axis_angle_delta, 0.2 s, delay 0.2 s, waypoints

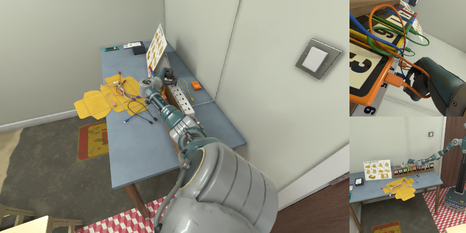R 405 -766 1003, -69 -68 -25, 69 -72 8, 0, tips 16 37 107, 19 50 108, 7 46 62, -10 43 56, -22 42 50. Base. Head -64 47. Camera 87 -77 1514, 29 -61 -73, -90 -43 0

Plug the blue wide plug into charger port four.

position: 0.0 0.0 -0.6; rotation: 0.70 -0.72 0.01 10.9; gripper: 0.1; thumb: 0.3 1.6 -1.0; index: 0.3 -1.4 -1.1; ring: 0.0 0.0 0.0; little: 0.0 0.0 0.0
base: 0.0 0.0 0.0
